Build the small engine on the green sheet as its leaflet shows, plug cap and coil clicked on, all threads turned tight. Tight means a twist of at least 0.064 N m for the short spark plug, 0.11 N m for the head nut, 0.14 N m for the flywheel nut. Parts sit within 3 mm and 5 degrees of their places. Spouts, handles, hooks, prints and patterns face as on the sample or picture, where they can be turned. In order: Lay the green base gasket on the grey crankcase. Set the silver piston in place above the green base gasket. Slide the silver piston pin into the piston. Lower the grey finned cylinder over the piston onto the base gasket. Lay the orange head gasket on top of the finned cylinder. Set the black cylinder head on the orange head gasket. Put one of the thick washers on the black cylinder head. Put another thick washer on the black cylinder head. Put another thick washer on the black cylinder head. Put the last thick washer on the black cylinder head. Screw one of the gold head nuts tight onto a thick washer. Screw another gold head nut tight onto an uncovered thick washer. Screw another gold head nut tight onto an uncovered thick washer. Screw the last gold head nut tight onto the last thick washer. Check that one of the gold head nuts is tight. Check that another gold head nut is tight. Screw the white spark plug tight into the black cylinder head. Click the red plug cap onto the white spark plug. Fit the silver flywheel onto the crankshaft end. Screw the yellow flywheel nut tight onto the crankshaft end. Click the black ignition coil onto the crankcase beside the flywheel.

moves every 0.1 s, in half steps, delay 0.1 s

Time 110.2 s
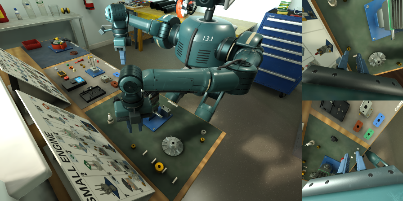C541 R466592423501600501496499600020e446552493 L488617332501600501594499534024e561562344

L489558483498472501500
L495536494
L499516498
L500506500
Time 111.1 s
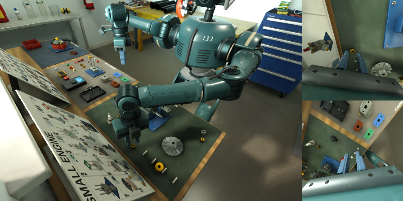C541 R466592423501600501496499600020e446552493 L486627330500600501589499546027e559568345

L500534500
L500528500
L500520500
hold
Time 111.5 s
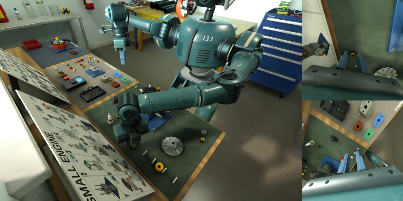C541 R466592423501600501496499600020e446552493 L486633330500600501589499545027e559571345

hold
hold
L500500500500500500481
hold
hold
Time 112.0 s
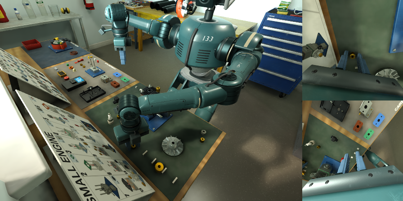C541 R466592423501600501496499600020e446552493 L486634330500600501589499545022e559571345

hold
hold
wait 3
L500484500
L499468503500496500500
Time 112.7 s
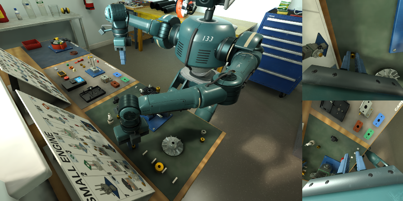C541 R466592423501600501496499600020e446552493 L486634330500600501589499545015e559571345

L501444511500482500500
L505430522500462500500
L506422535500438500500
L507426546499420498500
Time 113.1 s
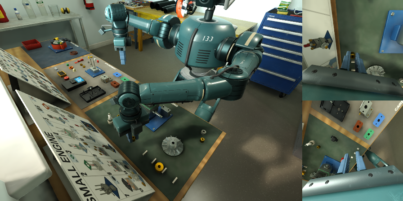C541 R466592423501600501496499600020e446552493 L487620334500600501575500566015e561563344

L509430554499410498500
L509432558500406500500
L510434560500406500500
L511436562500406500500
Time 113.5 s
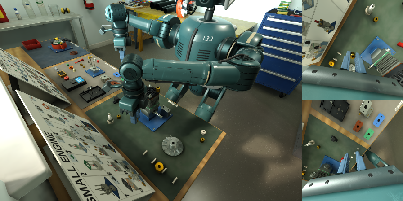C541 R466592423501600501496499600020e446552493 L489606346500600500519500598015e563554344

L510440564500406500500
L511442566501408502500
L511448566501412502500
L512454563500420500500
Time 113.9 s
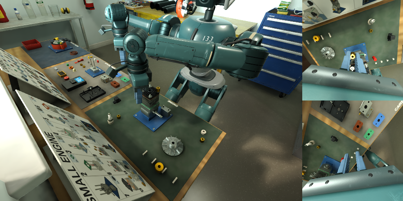C541 R466592423501600501496499600020e446552493 L491594359499600499455501589015e565546346

L509464558502442499500
L508478547502464499500
L505496531500482500500
L503512514500494500500
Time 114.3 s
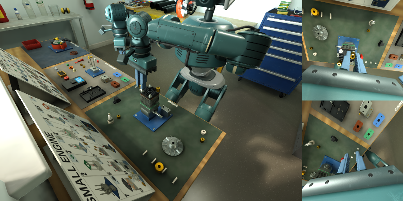C541 R466592423501600501496499600020e446552493 L493589369500600499430501572015e564541349

L500512504
hold
hold
L500504500e501496502
L500510500e503496501
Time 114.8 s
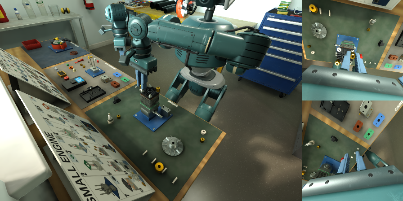C541 R466592423501600501496499600020e446552493 L493590370500600499430500572015e564541349

L500512500
L500510500
L500510500
L500510500
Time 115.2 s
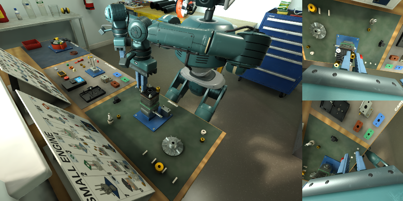C541 R466592423501600501496499600020e446552493 L493592370500600499430501572015e564541348

hold
hold
L500504500500524500500
L500504500500550500500
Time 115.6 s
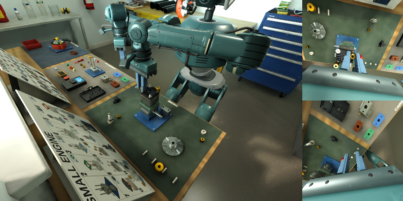C541 R466592423501600501496499600020e446552493 L493593370500600499431500573015e564542348

L500504500500580500500
L500504500500600500500
L500504500500612500500
L500504500500614500500
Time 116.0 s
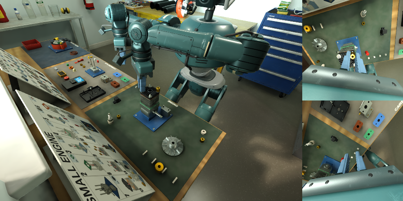C541 R466592423501600501496499600020e446552493 L493593370499600500484500599015e564545347

L500504500500616500500
L500504500500612500500
L500504500500594500500
L500504500500570500500
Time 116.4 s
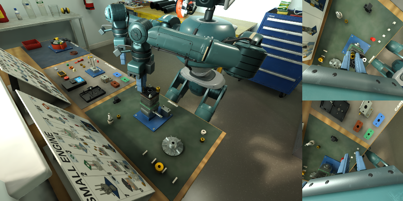C541 R466592423501600501496499600020e446552493 L493593370499600500552500586015e563548346

L500502500500540500500
hold
hold
hold
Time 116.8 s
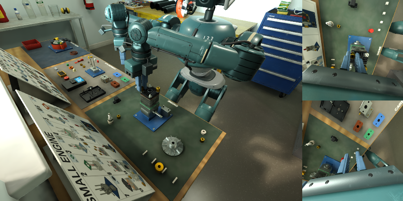C541 R466592423501600501496499600020e446552493 L493593370499600501576500565015e563549346

L500504500500500500510
L500504500500500500504
hold
hold
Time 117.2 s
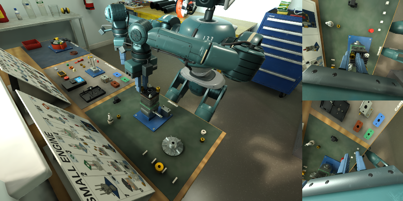C541 R466592423501600501496499600020e446552493 L493594370499600501576500565019e563550346

L500498500
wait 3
L490502512499500498500
L483502520
L489502505
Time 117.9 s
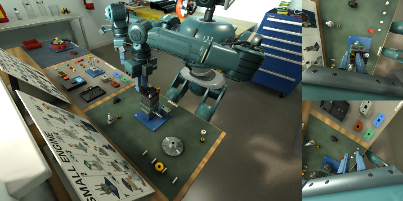C541 R466592423501600501496499600020e446552493 L491594371500600500576500565019e561550348

L505500479
L526500462
L534500460498500501500
L521500485
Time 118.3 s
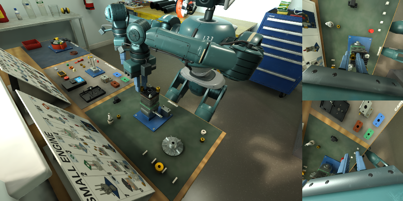C541 R466592423501600501496499600020e446552493 L494594368500600500576499565019e565550344

L500500518
L476500541
L464500543
L471500523
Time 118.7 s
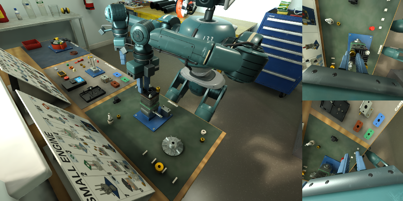C541 R466592423501600501496499600020e446552493 L492594371500600500576500565019e561550347

L490500494
L517502462
L536500455
L532500466
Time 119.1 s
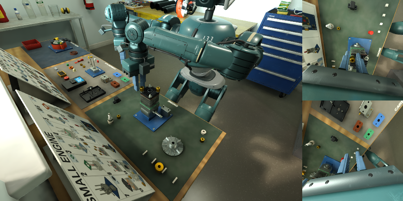C541 R466592423501600501496499600020e446552493 L491594371500600500577500564020e561550347

L518500495e516492492
L490500530
L469500545
L464500539
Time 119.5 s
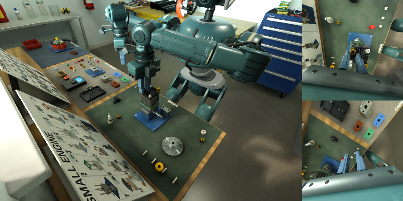C541 R466592423501600501496499600020e446552493 L494594369500600500576500565019e563549347

L476500514
L503500479
L528502457
L536500457
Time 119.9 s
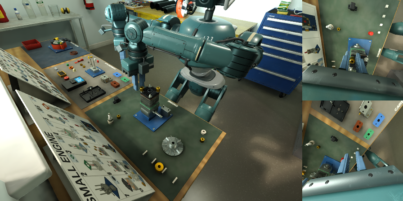C541 R466592423501600501496499600020e446552493 L490594372500600500577500564019e560549348

L529500474
L505500511
L481500539
L465500542
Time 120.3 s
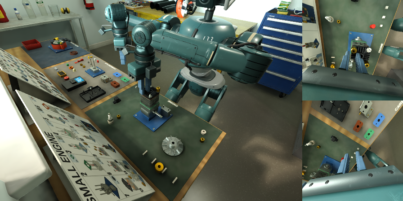C541 R466592423501600501496499600020e446552493 L495594368500600500576500565019e564549345

L465500533
L487500500
L512500467
L534500456
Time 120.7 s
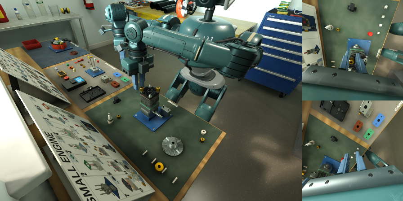C541 R466592423501600501496499600020e446552493 L490594372500600500577500564019e561549347

L537500459
L520500490
L497500524
L472498543
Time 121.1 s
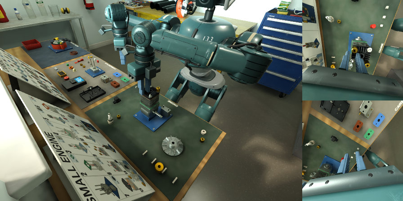C541 R466592423501600501496499600020e446552493 L495594368500600500576500565019e565550345

L462500544
L474500520
L495500487
L522500460
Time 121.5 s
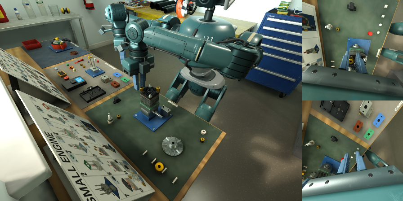C541 R466592423501600501496499600020e446552493 L490594374500600500577500564019e560549349

L536500455
L530500471
L512500501
L486500534
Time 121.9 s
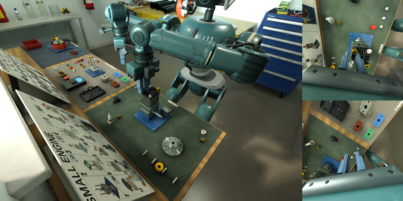C541 R466592423501600501496499600020e446552493 L496594367500600500576500565019e566550344

L467498546
L466500535
L479500511
L505500475
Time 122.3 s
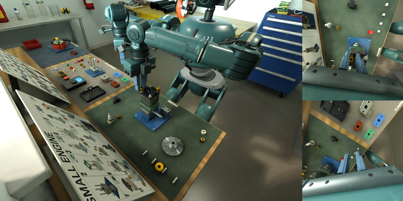C541 R466592423501600501496499600020e446552493 L490594373500600500576500564019e560550349

L529500456
L537500459
L528500479
L501500515
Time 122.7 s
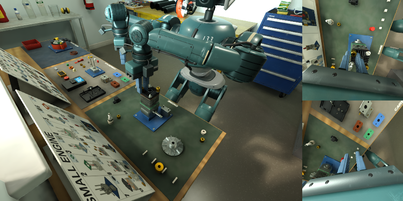C541 R466592423501600501496499600020e446552493 L495594367500600500576500565019e566550344

L476498541
L464500540e462490531
L466500531
L491500496
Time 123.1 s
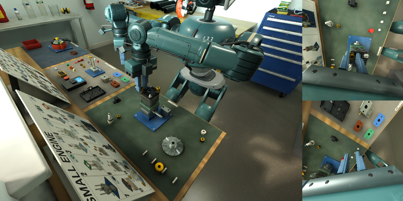C541 R466592423501600501496499600020e446552493 L491594373500600500576500565019e560549349

L516500465
L530500462
L529500469
L510502493
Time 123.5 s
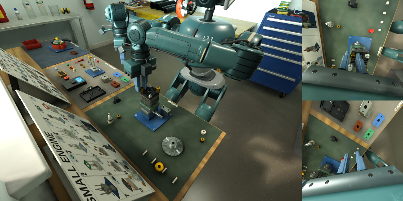C541 R466592423501600501496499600020e446552493 L493594369500600500576500564019e563549346

L490500516
L487500518
L495500507
hold
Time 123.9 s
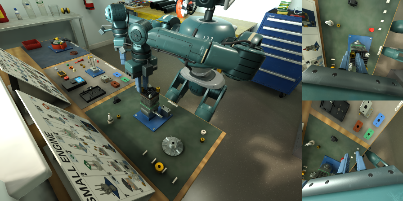C541 R466592423501600501496499600020e446552493 L493594370500600500576500564019e563549346

hold
L498500501500500500481
L498500501502504499500
L498500501502522499500
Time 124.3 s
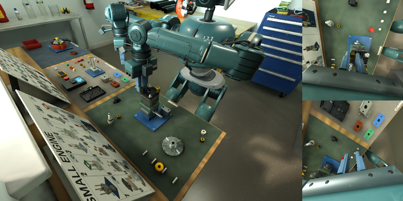C541 R466592423501600501496499600020e446552493 L493594370500600500577500564015e563549346

L500500500500548500500
L500500500500580500500
L500500500500602500500
L500500500500614500500
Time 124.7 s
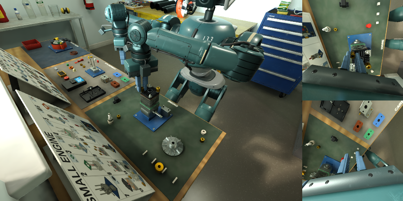C541 R466592423501600501496499600020e446552493 L493594370501600500596499529014e562551346

L501500502500618500500
L501500502500618500500
L500500500500618500500
L500500500500618500500
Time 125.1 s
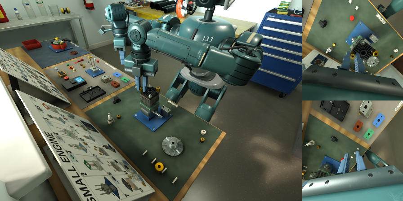C541 R466592423501600501496499600020e446552493 L493594370500600500586500450015e562554346

L500500500500616500500
L500500500500618500500
L500500500500614500500
L500500500500594500500
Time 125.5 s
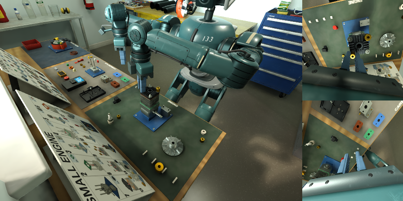C541 R466592423501600501496499600020e446552493 L493594370501600500522500402015e561556346

L500500500500570500500
L500500500500540500500
hold
hold
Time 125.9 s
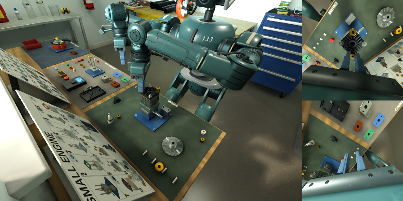C541 R466592423501600501496499600020e446552493 L493594370501600500480500402015e561556346

hold
L500500500500500500510
hold
hold
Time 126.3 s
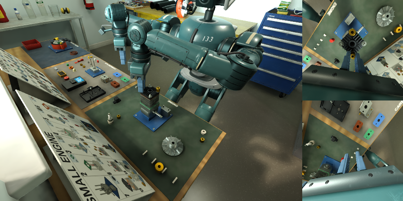C541 R466592423501600501496499600020e446552493 L493594370501600500480500402019e561556346

hold
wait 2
R500500500500500500507 L500484500
R499502498 L502466499500498500500e503472505
R500506487 L509454495500488500500e511458504
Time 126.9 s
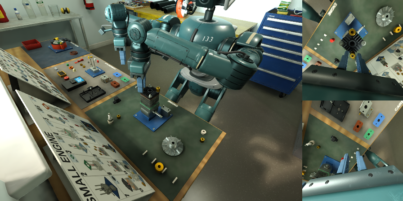C541 R466592423501600501496499600027e446552493 L493591370501600500480500402024e561554346

R500514469500496500500 L522454491500472500500e523454497
R499528440500482500500 L534462483500444500500e535462489
R496542417500468500500 L541476479500420500500e543472483
R496552399500458500500 L543488478500406500500e550466484
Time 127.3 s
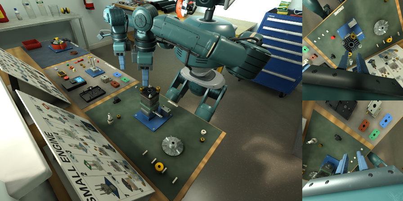C541 R466597412501600501485499599027e445553482 L499583367500600500517500401024e568546344

R495554393498452501500 L541494479500402500500e549466486
R496556390498448501500 L542496481500400500500e547472487
R496558390498448501500 L542498481502400499500e546484485
R496564390498448501500 L543500478502398499500e547484487
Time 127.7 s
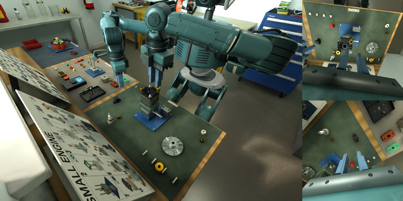C541 R465608393501600501455499589027e446555467 L506582363500600500571499430024e575541342

R495564397498450501500 L541502479500400500500
R495560415498460501500 L542504481499400498500
R497554432498472501500 L542504481499400498500
R497542459498486501500 L542504481500398500500
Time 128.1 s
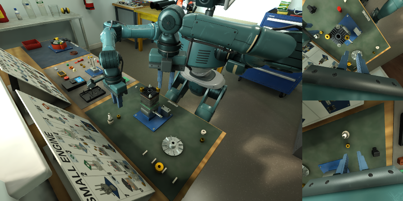C541 R464622372500600501428499570027e453564445 L516583359501600500600499503024e587538339

R499530480 L542506481500398500500e549486495
R498516496 L542506481500398500500e548484498
L539506480500400500500e547486499
R500500500500500500500 L539508480500398500500e547490499
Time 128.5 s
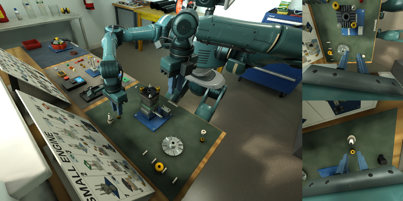C541 R463626369500600501427499568027e454566443 L525584355501600500573499568024e597535338

L541508479499398498500e546490502
L542508481499400498500e546492502
L542508481500400500500e546498502
L542508481500398500500e545504500
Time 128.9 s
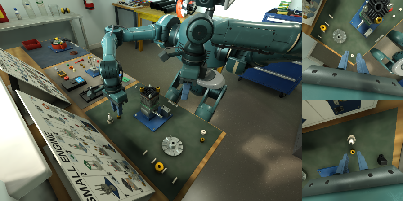C541 R464626369500600501427499568027e454566443 L533586351501600500510500600024e607534338

L541510479500398500500e543504501
L539508480500400500500e542498503
L539510480499400498500
L542510481499400498500
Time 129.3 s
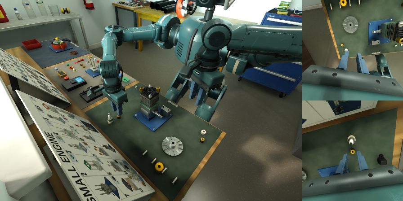C541 R464626369500600501427499568027e454566443 L542588347501600501441500581024e616534339

L542512481499402498500
L544512480500414500500
L545512477500432500500e547508508
L539512480500458500500
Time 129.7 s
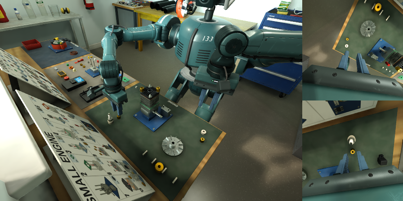C541 R464626369500600501427499568027e454566443 L551590342501600501405500532024e626536340

L527508486499480498500
L514504493
hold
L501500502500500500500
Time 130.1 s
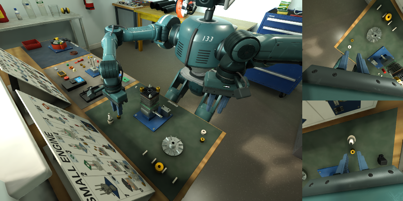C541 R464626369500600501427499568027e454566443 L555591341501600501403501523024e629537341

hold
L500500500
R500502500
R500512500
R500524500
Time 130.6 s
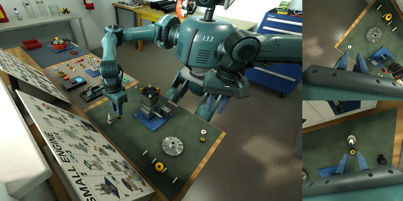C541 R464626369500600501427499568027e454566443 L555591341501600501403501523024e629537341

R500534500500498500500
R500536500
R500530500
R498520501
